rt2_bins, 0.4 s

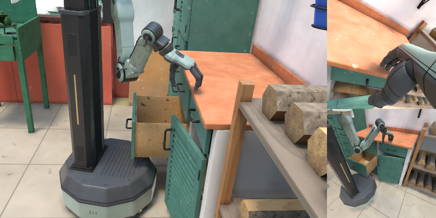R 426 -210 889, 11 12 -99, 99 -10 10, 84, tips 20 4 149, 27 107 150, 5 108 150, -16 109 145. Camera 491 -1438 1364, -11 89 -44, 99 15 6

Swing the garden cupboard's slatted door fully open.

0 101 125 121 154 112 109 139 128 138 128 128 116 128 128 117 128 128 116 128
